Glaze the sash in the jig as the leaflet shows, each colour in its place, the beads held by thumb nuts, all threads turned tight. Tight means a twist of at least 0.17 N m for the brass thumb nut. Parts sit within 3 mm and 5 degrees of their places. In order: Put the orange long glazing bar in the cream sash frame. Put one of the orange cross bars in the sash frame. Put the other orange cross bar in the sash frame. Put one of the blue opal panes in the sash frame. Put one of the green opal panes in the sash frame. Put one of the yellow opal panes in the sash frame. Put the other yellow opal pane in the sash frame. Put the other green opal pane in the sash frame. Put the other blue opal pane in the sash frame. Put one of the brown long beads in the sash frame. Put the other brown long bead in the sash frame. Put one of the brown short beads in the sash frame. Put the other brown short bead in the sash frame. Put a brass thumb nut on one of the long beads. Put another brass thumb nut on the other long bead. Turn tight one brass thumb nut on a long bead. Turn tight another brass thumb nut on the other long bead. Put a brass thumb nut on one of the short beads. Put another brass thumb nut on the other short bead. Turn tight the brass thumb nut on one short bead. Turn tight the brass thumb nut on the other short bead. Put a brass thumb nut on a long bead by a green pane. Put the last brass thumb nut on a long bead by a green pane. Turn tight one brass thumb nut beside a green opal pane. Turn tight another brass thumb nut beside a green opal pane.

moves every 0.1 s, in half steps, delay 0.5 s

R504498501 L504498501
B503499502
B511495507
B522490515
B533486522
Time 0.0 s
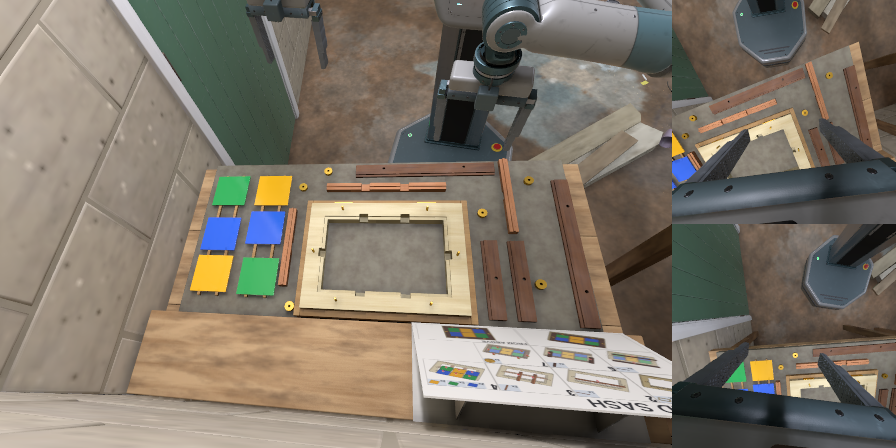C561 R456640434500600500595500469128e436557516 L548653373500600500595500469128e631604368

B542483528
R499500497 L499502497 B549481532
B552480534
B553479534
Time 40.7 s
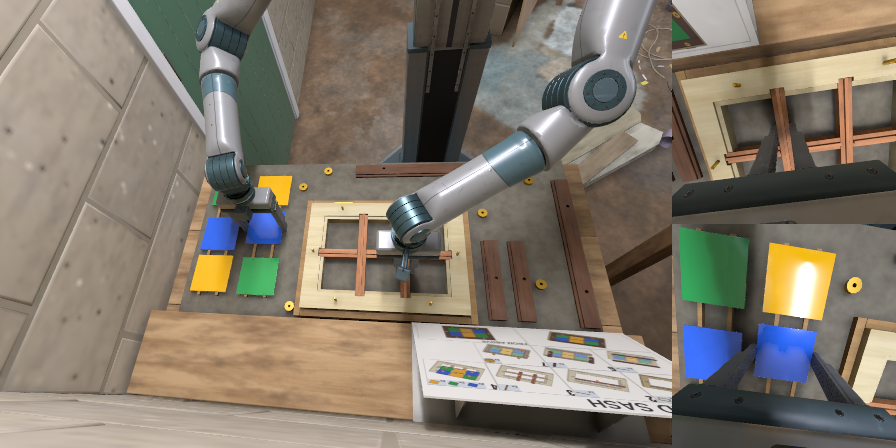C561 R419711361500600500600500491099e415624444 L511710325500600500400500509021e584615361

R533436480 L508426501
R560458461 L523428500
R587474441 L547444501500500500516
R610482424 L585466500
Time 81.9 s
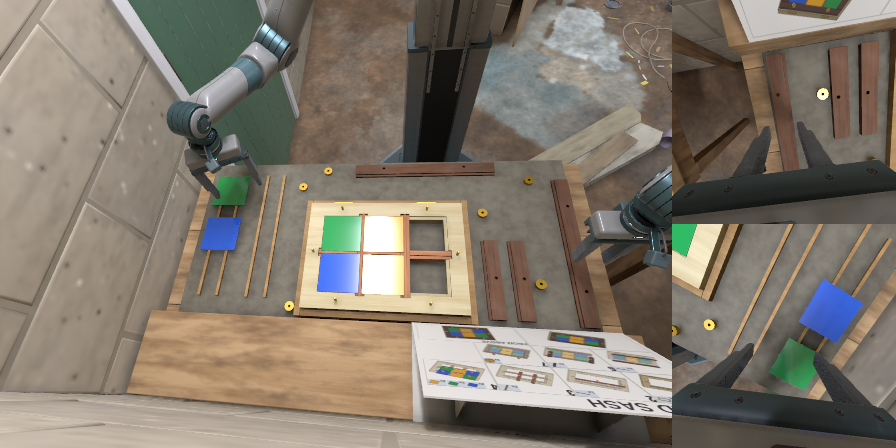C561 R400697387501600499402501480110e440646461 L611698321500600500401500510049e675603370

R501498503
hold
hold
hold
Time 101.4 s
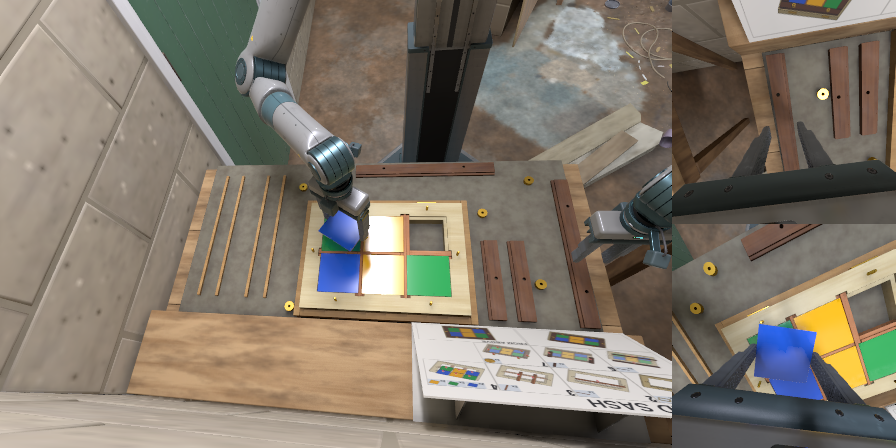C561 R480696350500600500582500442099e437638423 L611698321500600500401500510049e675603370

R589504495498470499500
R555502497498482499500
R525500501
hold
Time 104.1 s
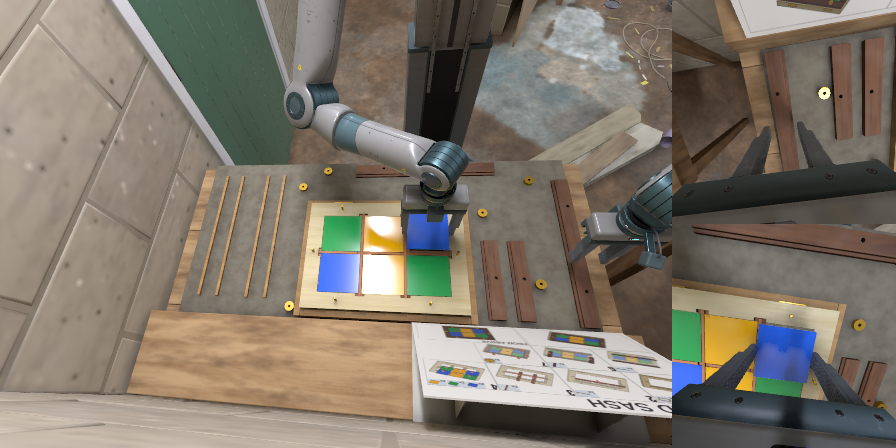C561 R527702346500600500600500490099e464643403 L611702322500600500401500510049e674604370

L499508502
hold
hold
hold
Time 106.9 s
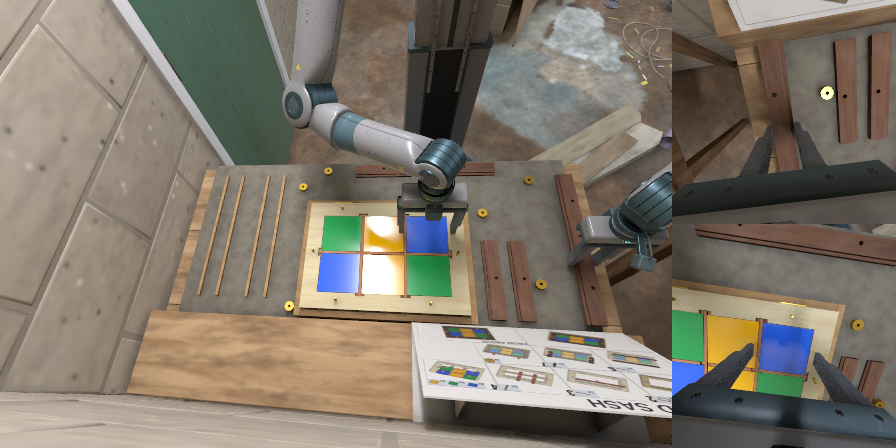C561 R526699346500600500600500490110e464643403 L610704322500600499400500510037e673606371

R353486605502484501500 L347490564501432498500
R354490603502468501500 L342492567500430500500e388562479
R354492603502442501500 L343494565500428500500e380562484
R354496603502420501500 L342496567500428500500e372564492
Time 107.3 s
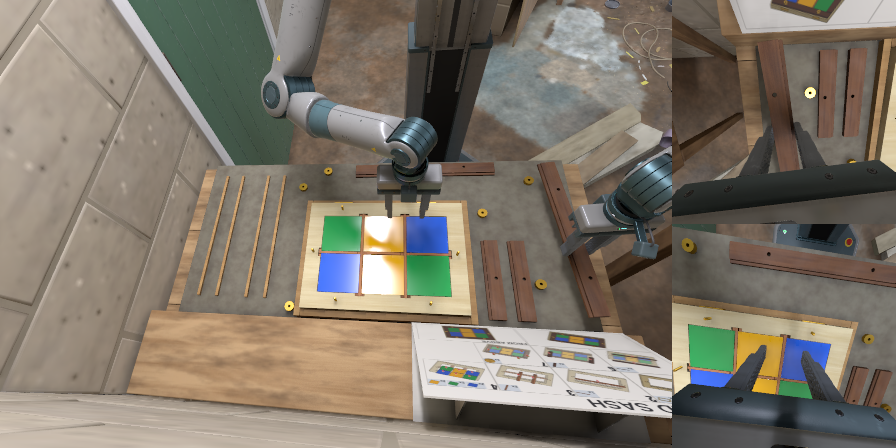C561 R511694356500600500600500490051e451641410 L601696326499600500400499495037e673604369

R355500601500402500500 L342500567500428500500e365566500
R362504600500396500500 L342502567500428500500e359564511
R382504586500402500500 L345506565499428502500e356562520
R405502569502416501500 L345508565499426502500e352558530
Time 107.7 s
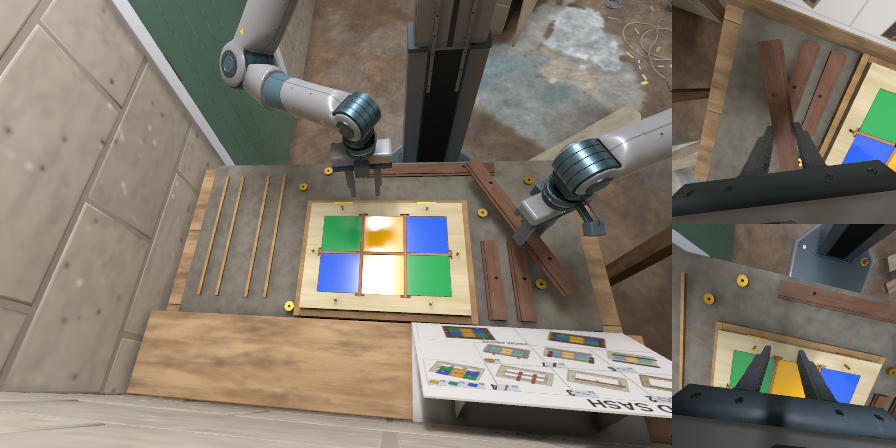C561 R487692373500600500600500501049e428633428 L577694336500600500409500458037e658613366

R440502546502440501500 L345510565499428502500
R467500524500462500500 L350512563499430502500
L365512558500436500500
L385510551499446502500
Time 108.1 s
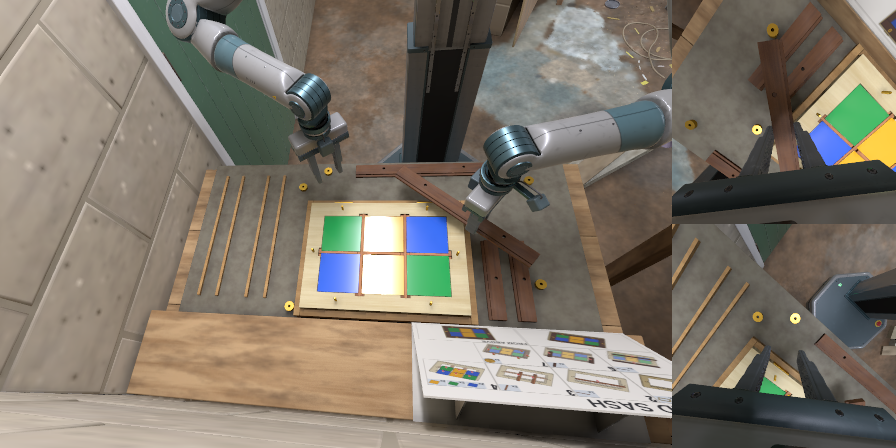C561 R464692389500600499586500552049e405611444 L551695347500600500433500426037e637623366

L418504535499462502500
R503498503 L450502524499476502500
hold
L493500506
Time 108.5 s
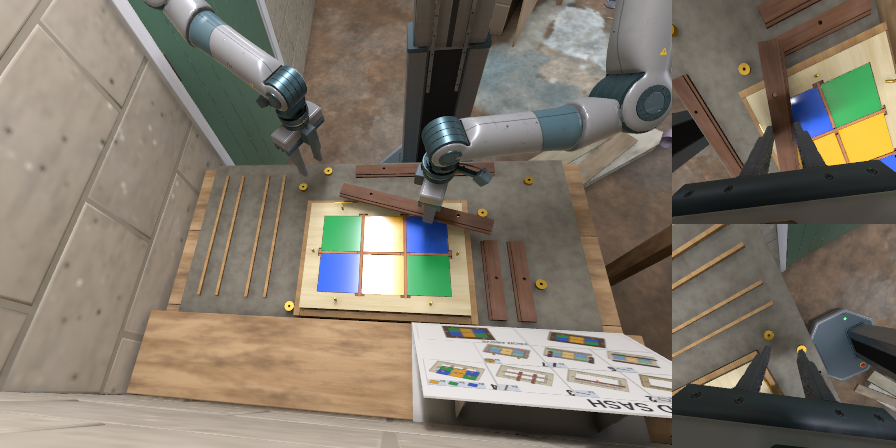C561 R454693396500600500564500577049e397596451 L526697357500600500468500405037e613633371

hold
hold
hold
hold
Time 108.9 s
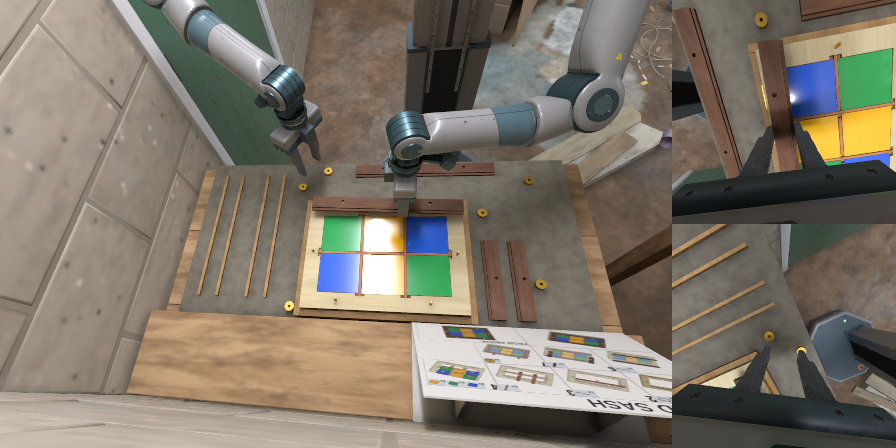C561 R454693397500600500563500578049e396595451 L513698362500600500488500401037e597636378

hold
R506498502 L504498501
hold
hold
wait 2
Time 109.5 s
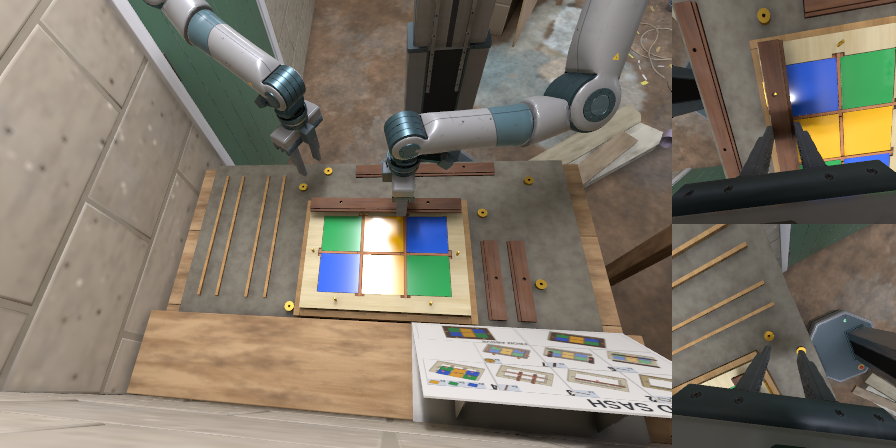C561 R454693397500600500563500578049e396595451 L512699363500600500490500400037e596637378

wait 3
L503502503
L503506503
L504510501
L504512501
L504514501
L503516503
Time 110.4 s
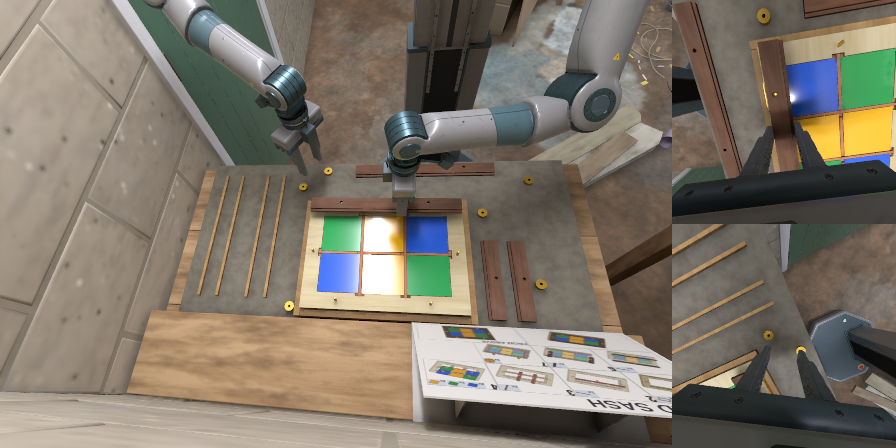C561 R454693397500600500563500578049e396596451 L512699363500600500490500400037e596637378

L502518501
L504522501498498499500
L504522501
L504516501
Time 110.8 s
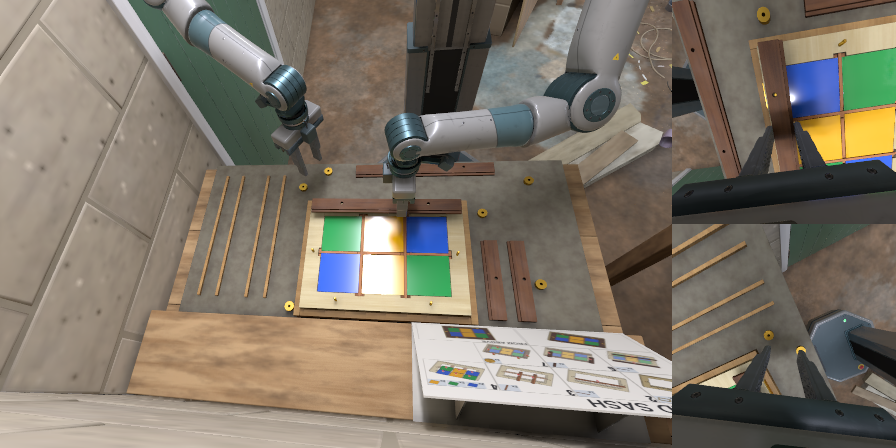C561 R454693397500600500563500578049e396596451 L512700363500600500490500400037e596637379

L504516501
hold
hold
L504504501
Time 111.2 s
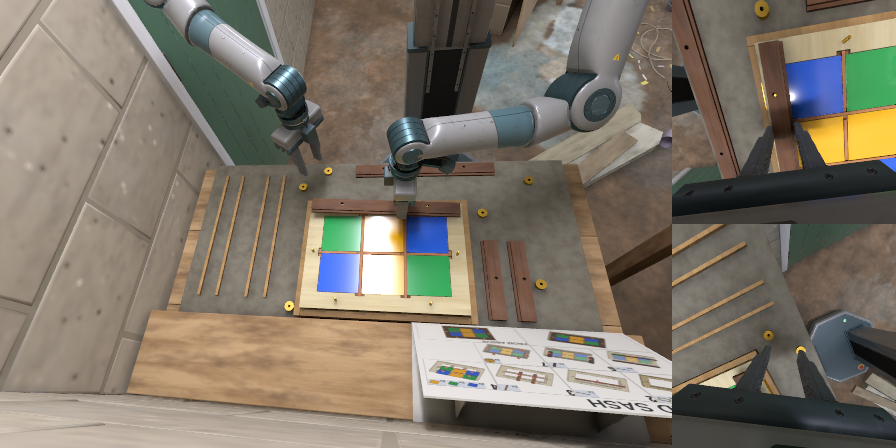C561 R454693397500600500563500578049e396596451 L512703363498600500490500400037e597638380

L504492501
L504474501
L504458501
L503460503
L501478503
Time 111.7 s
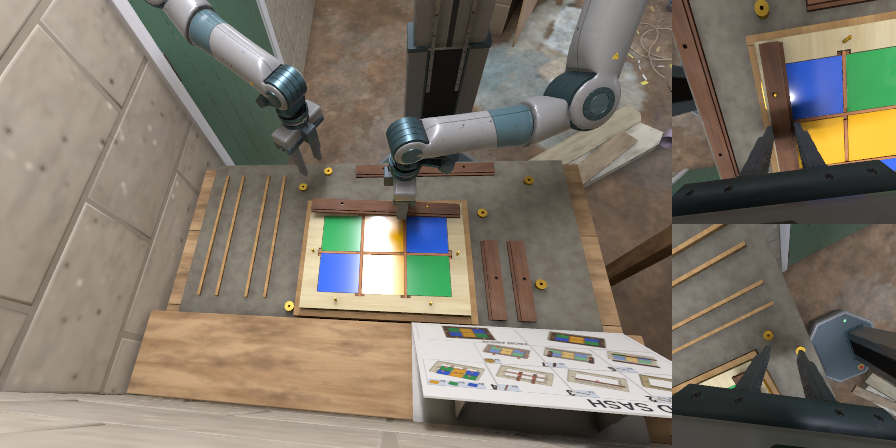C561 R454693397500600500563500578049e396596451 L512703363499600499491499400037e597638380

hold
hold
hold
R502498501
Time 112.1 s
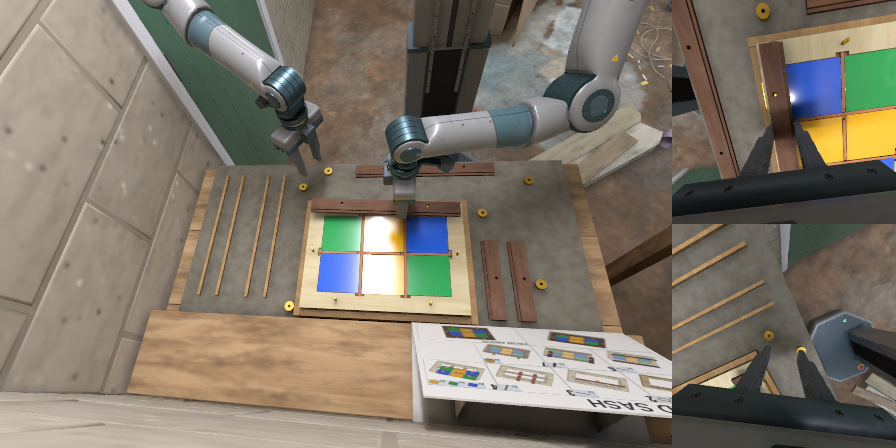C561 R454693396500600500563500578049e396596451 L512701363500600500491500400037e597638379

hold
hold
hold
hold
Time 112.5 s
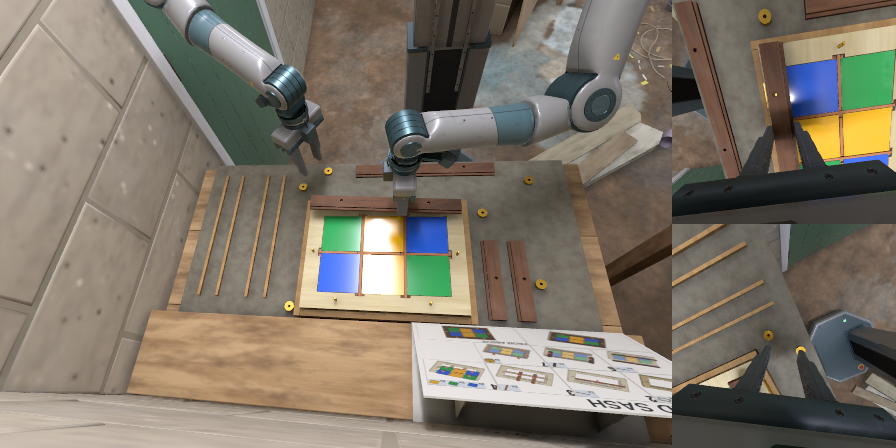C561 R454693397500600500563500578049e396596451 L512698363500600500491500400037e596637379

hold
L503498503501500498500
L503496503500500494500
hold
L502496501498500495500
L502500501499500497500
L501506503
L501510503
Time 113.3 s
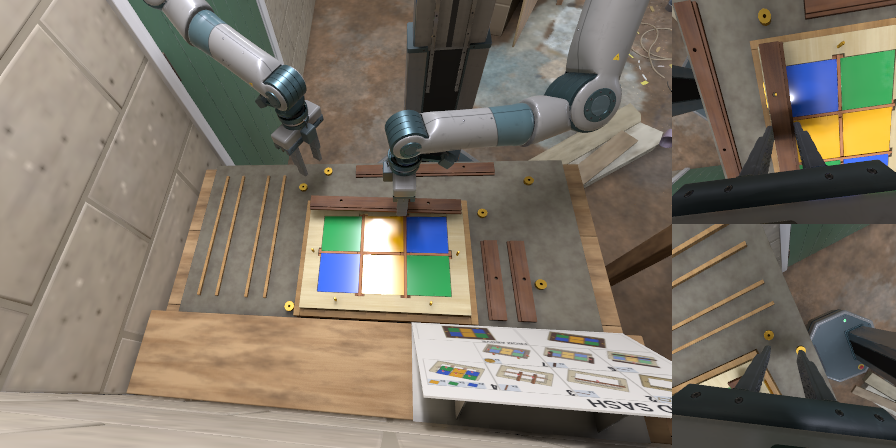C561 R454693397500600500563500578049e396596451 L512698363500600500491500400037e596637379

L501512503
L502514501
L502516501
L502518501
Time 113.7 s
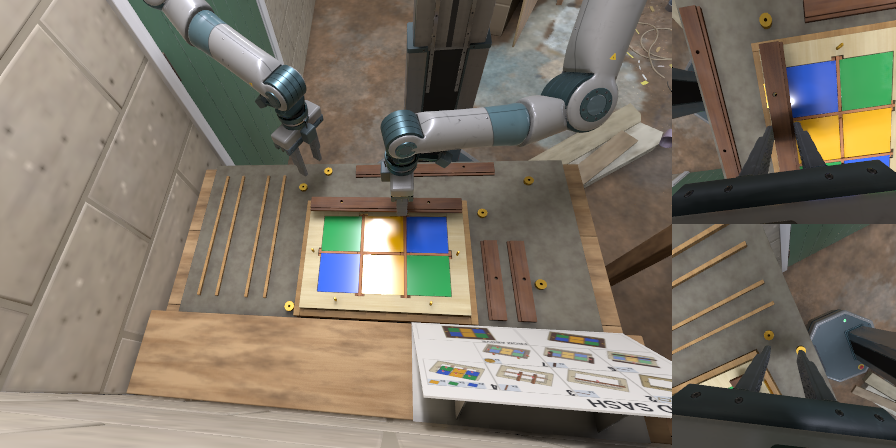C561 R454693397500600500563500578049e396596451 L513698363503600499491500400037e594636378

L501520503
L503518503
L501514503
L501508503
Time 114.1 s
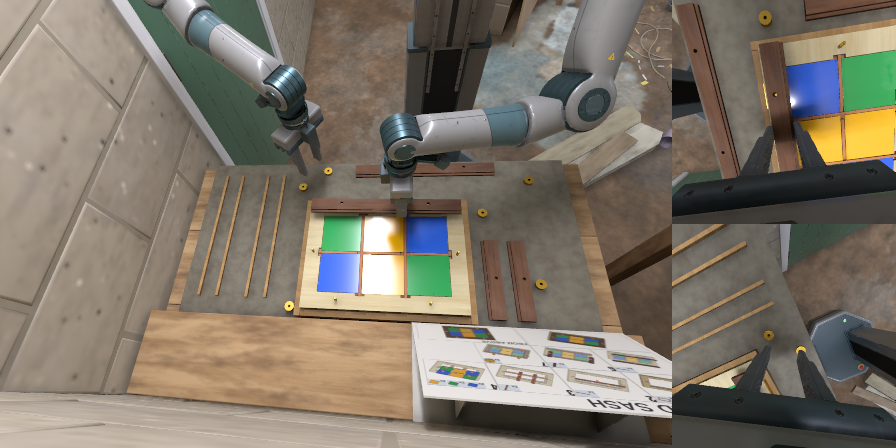C561 R454693397500600500563500578049e396596451 L513700363503600499491500400037e594637379

hold
hold
hold
R507498503500498500500 L501498503500500500510
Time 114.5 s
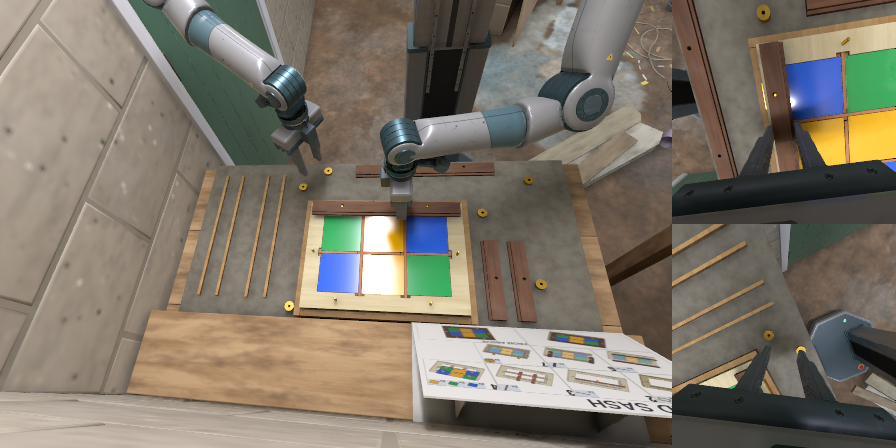C561 R454693397500600500563500578049e396596451 L512704363503600499491500400037e594637380

R520496503500494500500
R552494505500486500500 L503486503
R586494505499478502500 L504474500
R624496506499470502500 L510456495499504502500
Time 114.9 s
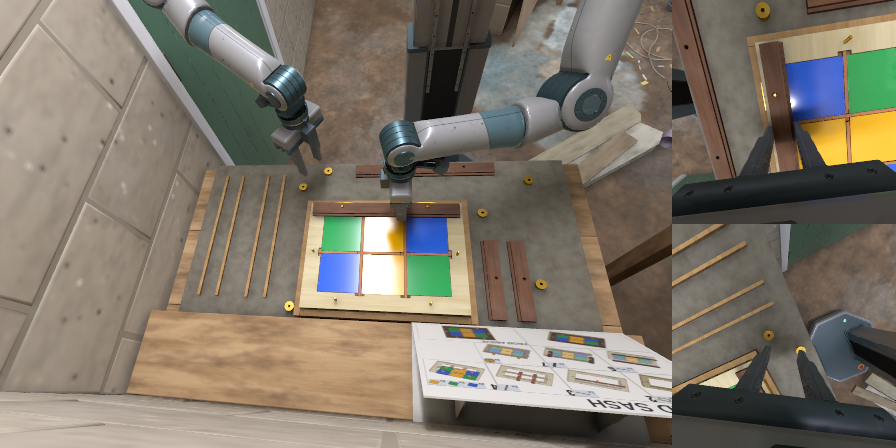C561 R454693397500600500563500578049e396596451 L512705363504600499491499400037e594637380

R652496506500462500500 L521448489501512503500
R670500509500458500500 L549454473501532503500
R676506509500454500500 L578468457502550501503
R680514510500454500500 L609480437500572500500
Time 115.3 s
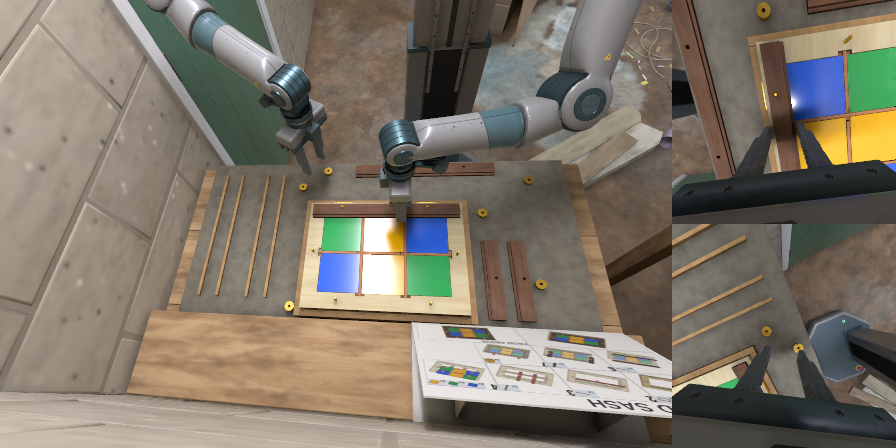C561 R458693397500600500559500581049e397597451 L512704363504600499491499400047e593637380

R676520509500454500500 L630486423502586501500
R659524509500460500500 L643488415502594501500
R636524509499466502500 L648492413502598501500e642428442
R595516508500476500500 L648496413502598501500e637424454
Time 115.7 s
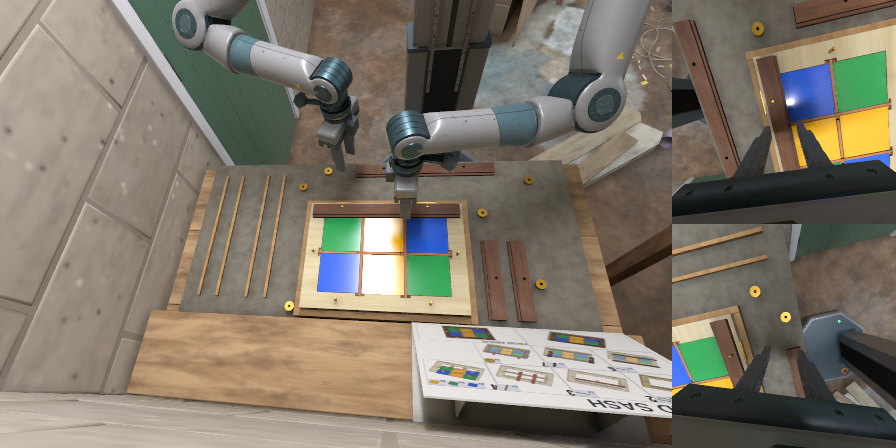C561 R482693398500600500541500591049e408615443 L517697361503600499481499402048e597636377

R560510506500484500500 L648502413504600501500
L648508415504600501500
L643512415504598501500
L632512424502588501500
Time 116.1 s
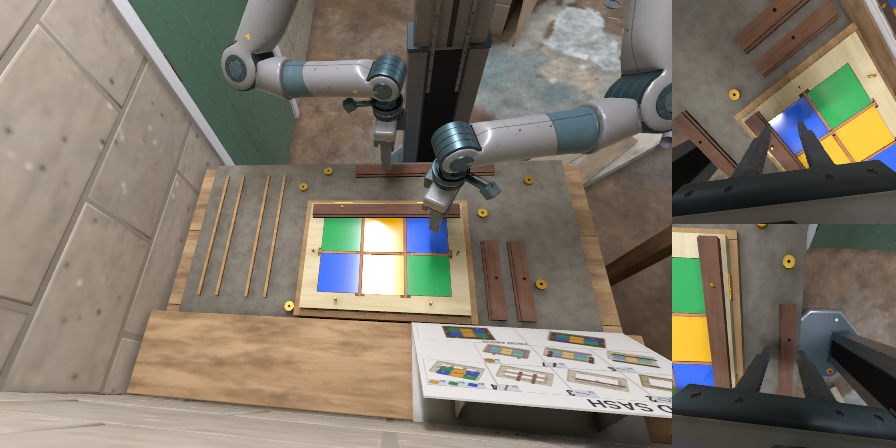C561 R509696399500600500518500598049e428634430 L537695348502600498439500421050e616628367

L610512435502574501500
L579508455500554500500
L549504473500534500500
L524500488
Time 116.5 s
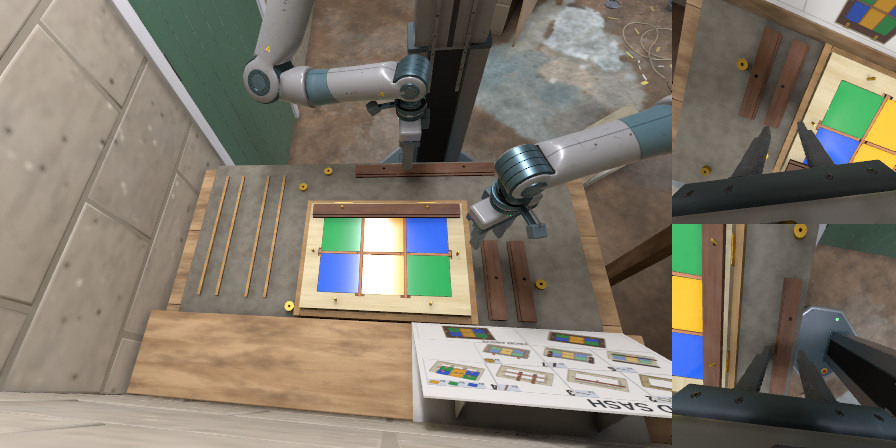C561 R519698399500600500509500600049e439641425 L561696333500600499406500466050e638616360

hold
hold
hold
hold
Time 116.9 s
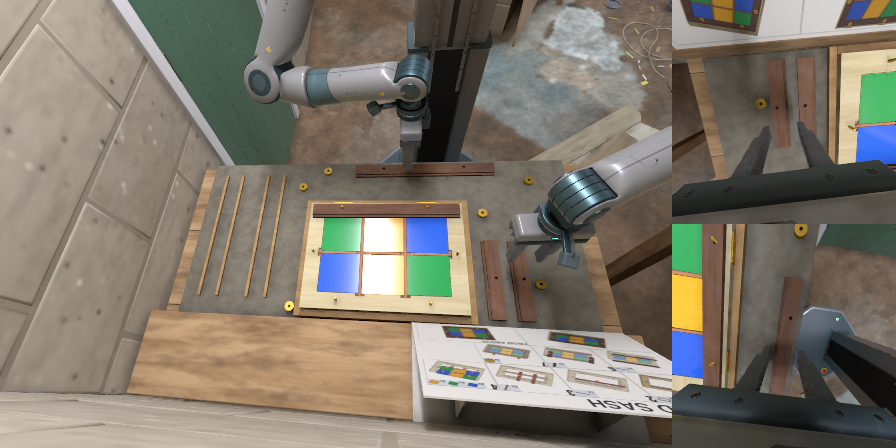C561 R520698399500600500508500600049e440641425 L577698323500600500400500502050e650609359

hold
hold
R499500502
L497498501
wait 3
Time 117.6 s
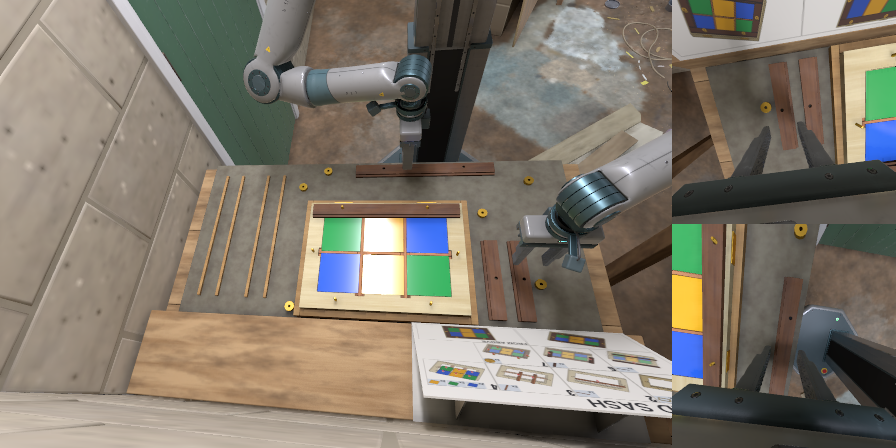C561 R519698399500600500508500600049e440641425 L580698322500600500400500510050e652608359

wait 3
R502508501
R504518501
R506536502
R504548501
R502556501
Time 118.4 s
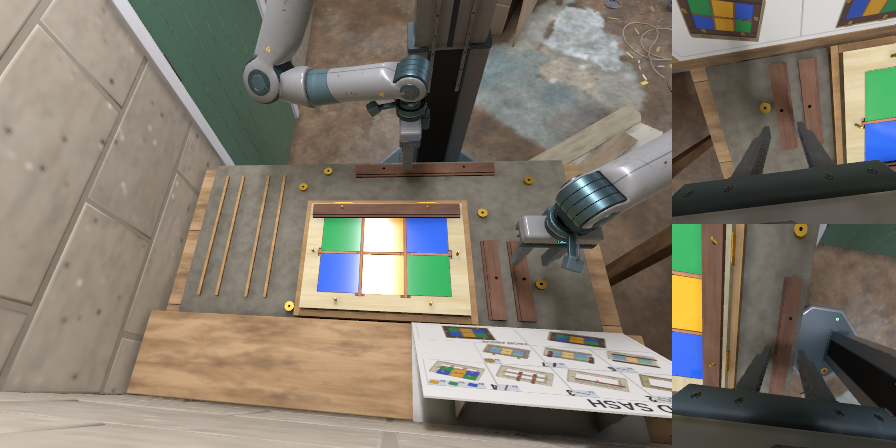C561 R519698399500600500509500600049e439641425 L579698321500600500400500510050e652608359

R502554501
R502544501
R501530503 L501500503
R499518502
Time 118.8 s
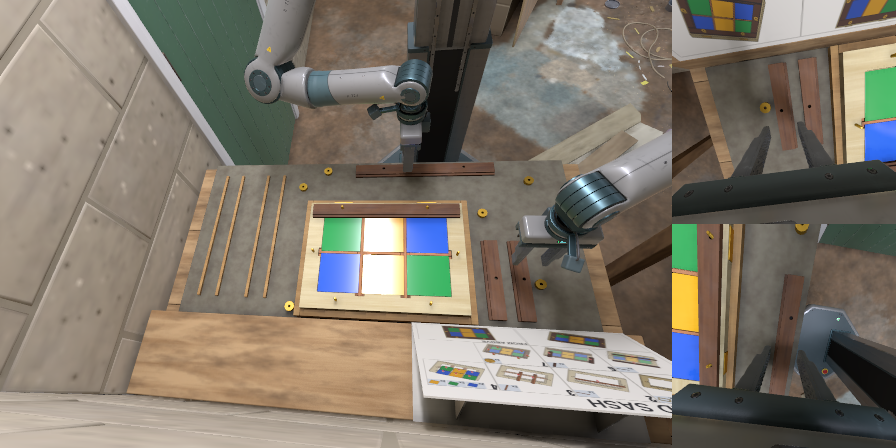C561 R520702399500600500509500600049e440641426 L579698321500600500400500510050e652608359

R499510502
hold
hold
hold
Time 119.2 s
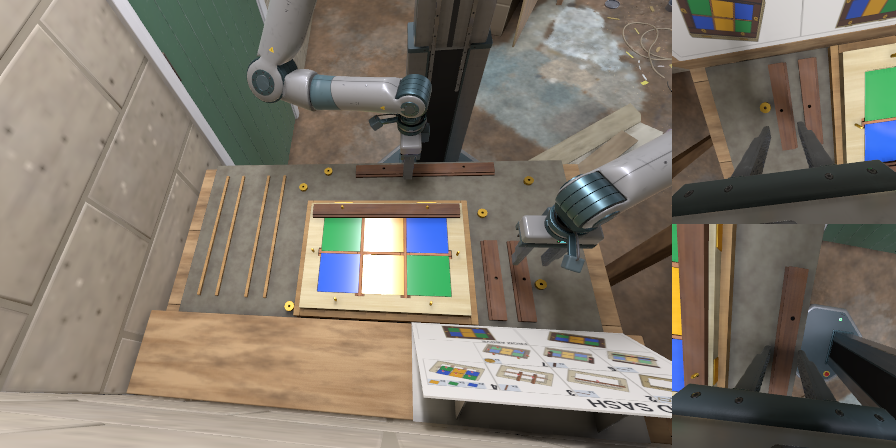C561 R520711399500600500509500600049e441642428 L579698321500600500400500510050e652608359

R499500502500500500460
R499498502500500500460
R501498503500500500460
R501498503500500500490
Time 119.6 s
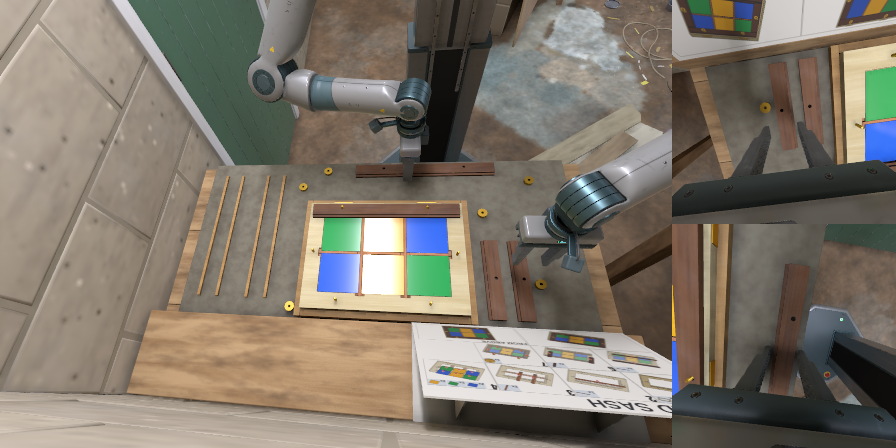C561 R520713399500600500508500600049e441643429 L579699322500600500400500510050e652608359

R502498501500500500490
R500498500500500500490
hold
hold
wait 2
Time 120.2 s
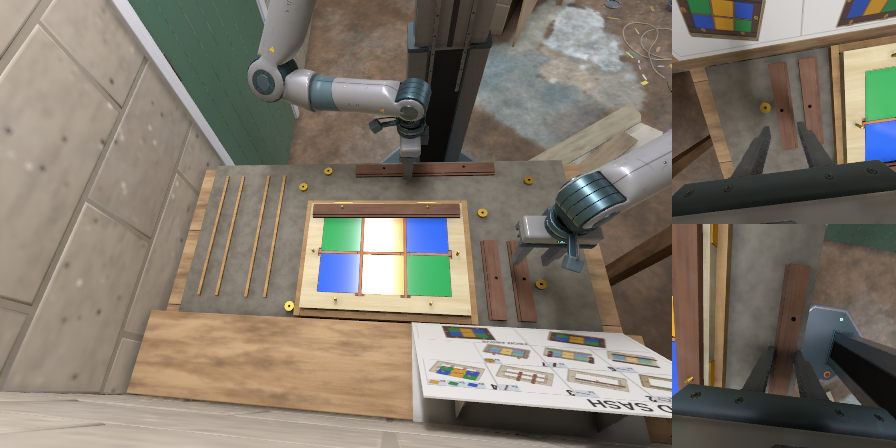C561 R520713399500600500508500600037e441643429 L579699322500600500400500510050e652608359

hold
R501488503
R501474503
R501444503
R500420500498502499500
R498414495500508500500
R497426484500518500500
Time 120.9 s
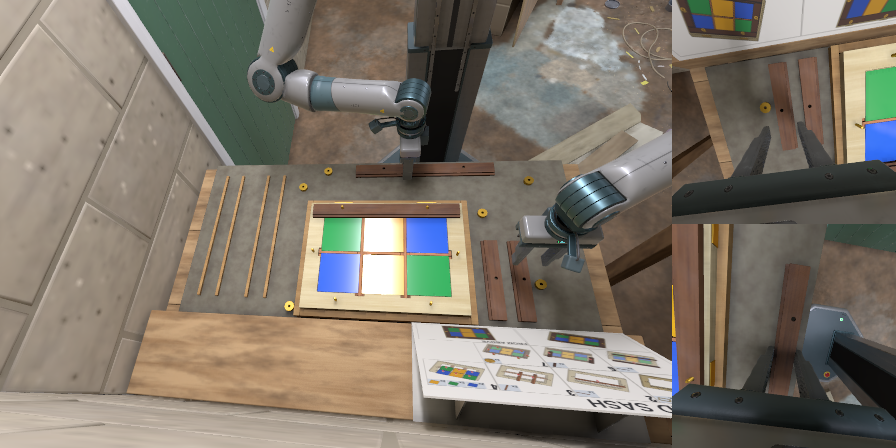C561 R520713399500600500508500600037e441642429 L579699322500600500400500510050e652608359

R494450459500540500500
R492472437500562500500
R488484412500584500500
R488490397500600500500
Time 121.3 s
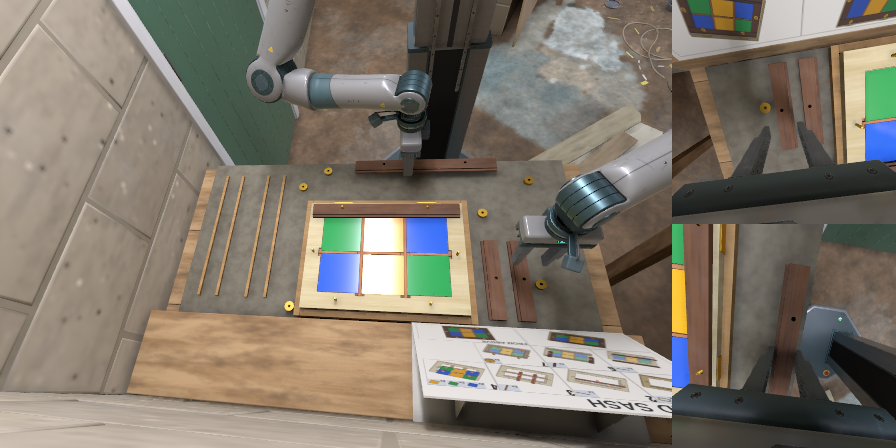C561 R520706399500600500509500600037e440642427 L579699322500600500400500510050e652608359

R486492385499610502500e540514472
R486492384499614502500e537504458
R485492381497614501500e532498448
R485494381498614499500e531492446
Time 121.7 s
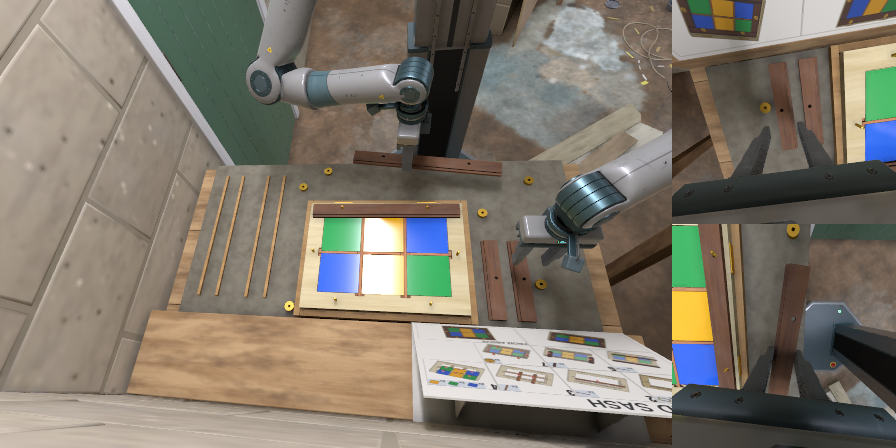C561 R519696393500600500527500596037e441642425 L579698322500600500400500510050e652608359

R485496381498614499500e540498451
R485496381498614499500
R485498381497614501500
R484500383497614501500
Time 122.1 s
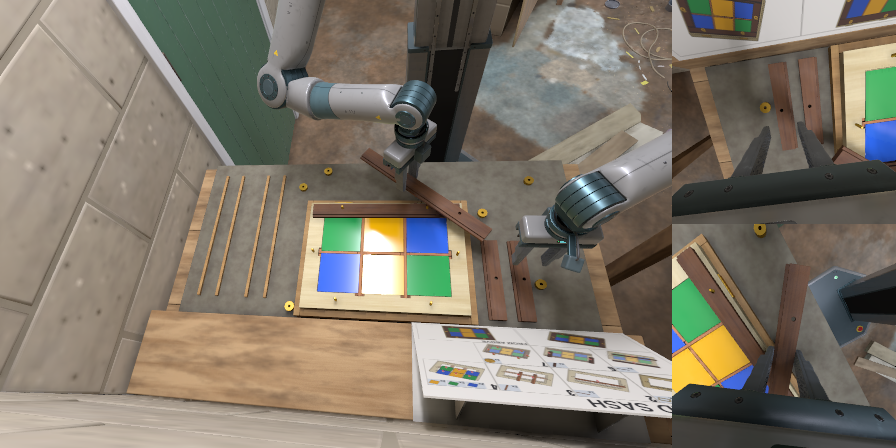C561 R517695376500600501576500565037e448644421 L579699322500600500400500510050e652608359

R484504383497614501500
R484506383497614501500
R484508383497614501500
R484508383497614501500
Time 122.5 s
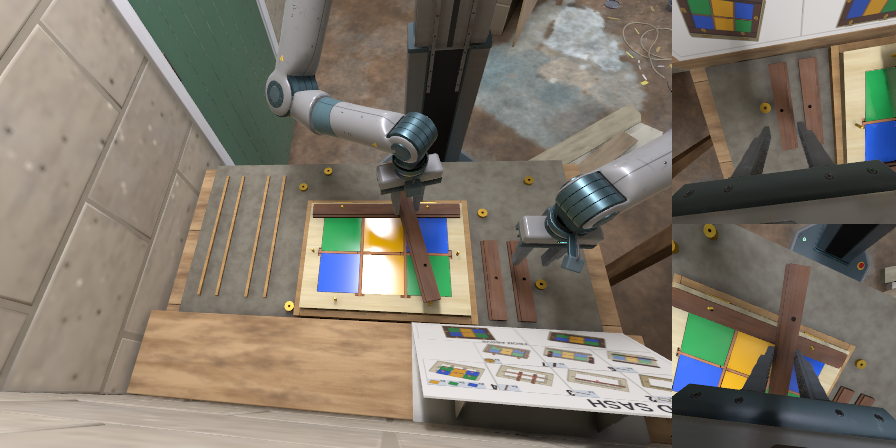C561 R514694356500600501600500506037e454644413 L579698321500600500400500510050e652608359

R484508383497614503500e579476432
R483510387497610503500
R485508398497600503500
R488506412497584501500
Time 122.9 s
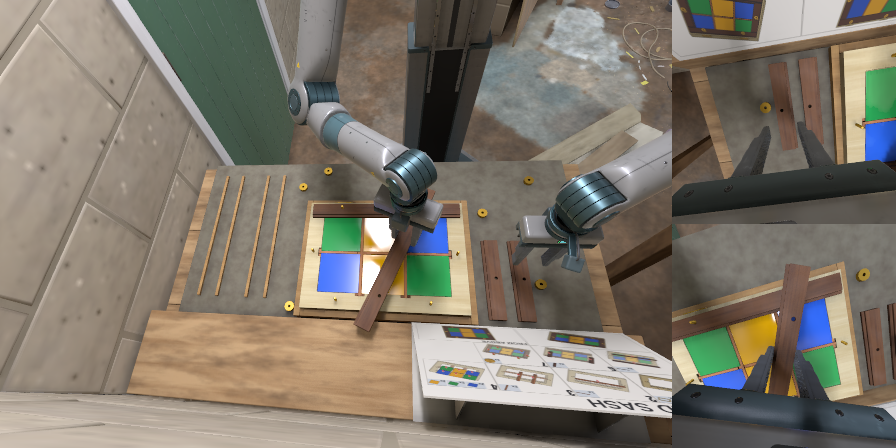C561 R512695337501600501583500445037e467645406 L579699322500600500400500510050e652608359

R491504439497560501500
R493502463497538501500
R496500483
hold
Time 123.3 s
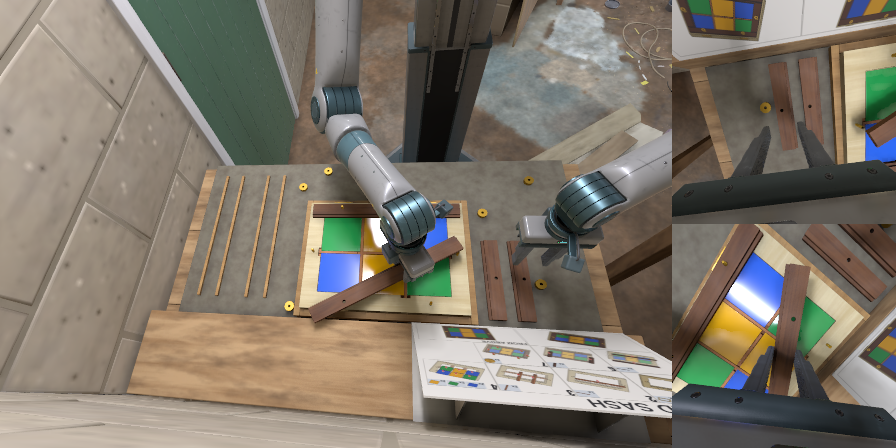C561 R509697317500600501533501406037e480642396 L579699322500600500400500510050e652608359

hold
hold
hold
hold
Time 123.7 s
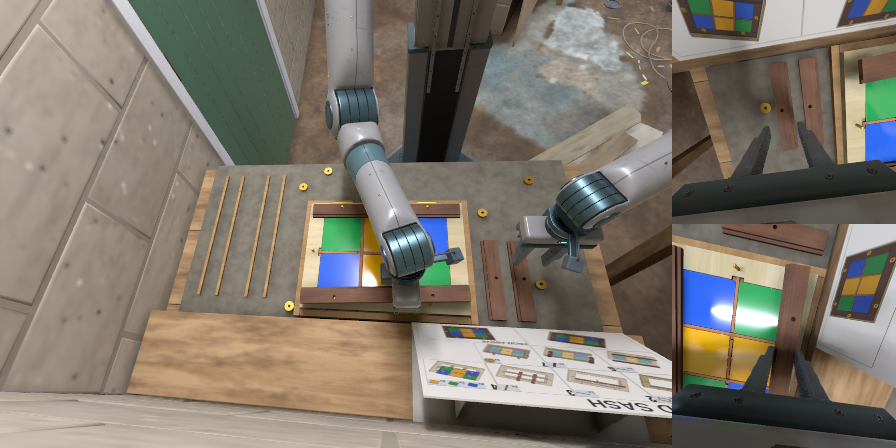C561 R507699305501600501494501400037e488637388 L579699321500600500400500510050e652608359

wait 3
R499496502
hold
hold
R499502502 L496506500
R499506502497500501500 L494518500
R497510501 L491534501
R499512502 L491548501
R497512501 L494554500
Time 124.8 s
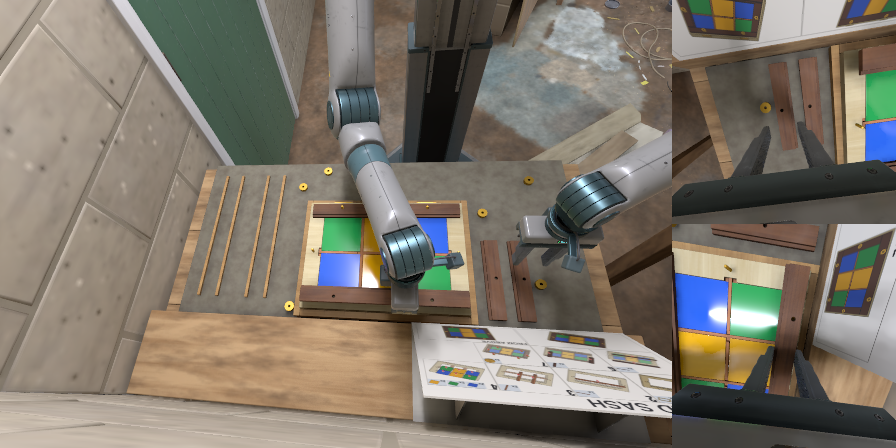C561 R507699304500600500491500400037e488637388 L579699322500600500400500510050e652608359

R499516504 L497552501
R499518504 L499542502
R499522504 L499530502
R499520502 L500518500
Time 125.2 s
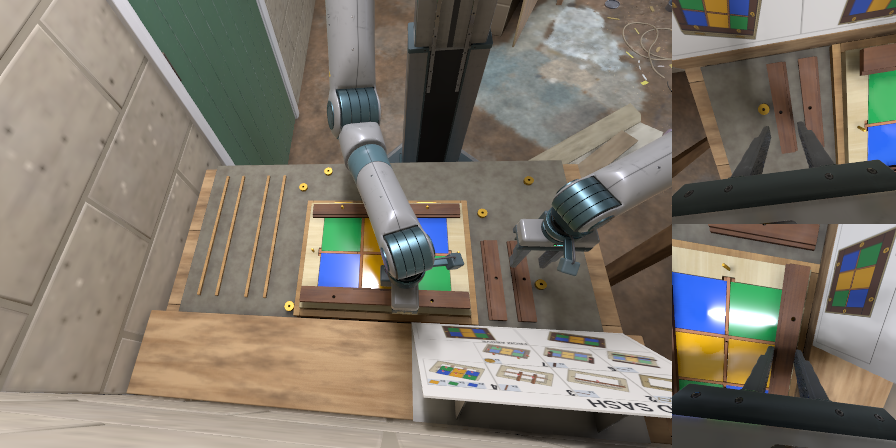C561 R507700304500600499491499400037e488637388 L579702321500600500400500510050e651609360

R499514502 L499510502
hold
R499502502
hold
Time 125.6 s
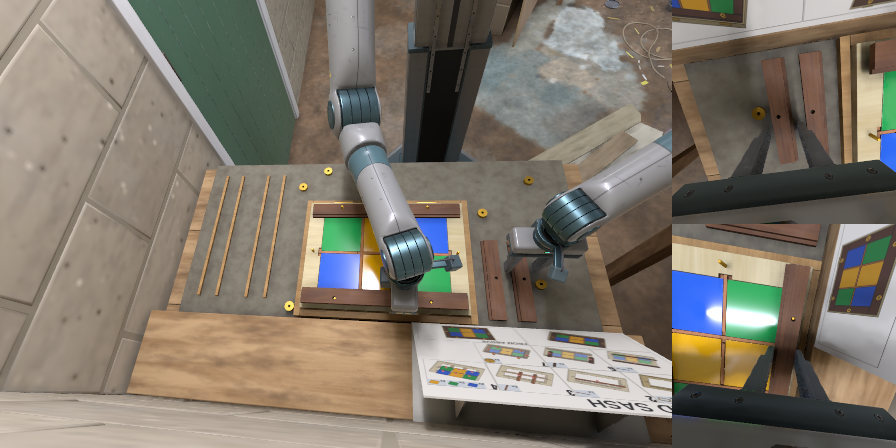C561 R507703304500600499491499400037e488638388 L578711321500600500400500510050e647613361

L499498502500498500460
L499498502500498500460
L499498502500500500463
hold
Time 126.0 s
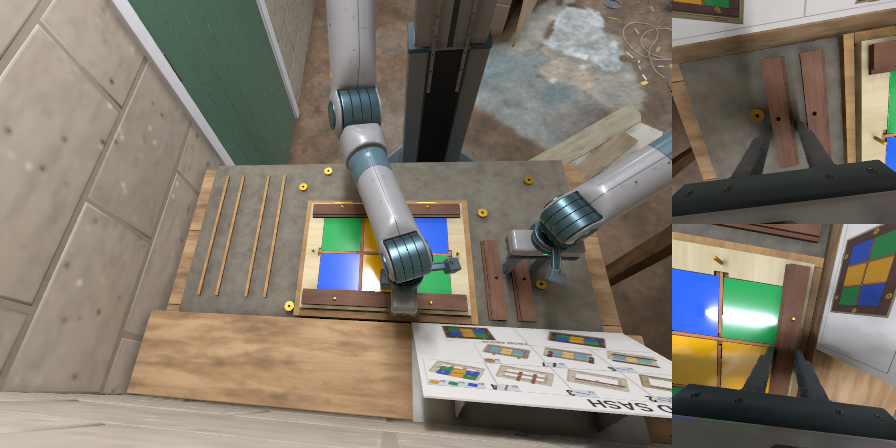C561 R507705304500600499491499400037e489638389 L578713321500600500400500510050e647614361

hold
hold
R499498502500500500510 L501488503
R499496502 L501474503
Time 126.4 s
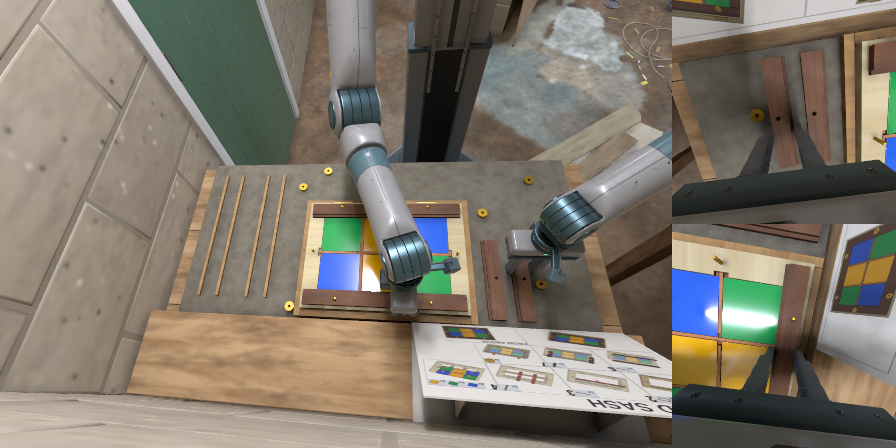C561 R507706304500600499491499400037e489638389 L578713321500600500400500509037e647614362

R499486502 L499444502
R499472504 L497418501
R496452505500498500500 L487412506e514460480
R489440511500494500500 L472424513e498468478
R468444522500484500500 L440448529e469486480
R443456538502472501503 L406468544e439504479
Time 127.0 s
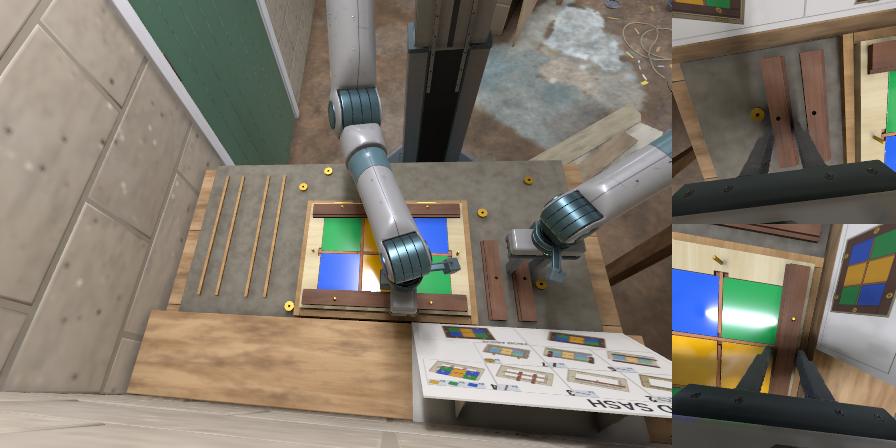C561 R507706304500600499491499400047e489638389 L578711321500600500400500510037e647614361

R412470557502458501500 L374486557
R390474572502448501500e388514552 L356500563
R375478581500440500500e372510563 L360512560
R369482585500436500500e365500569 L379520555
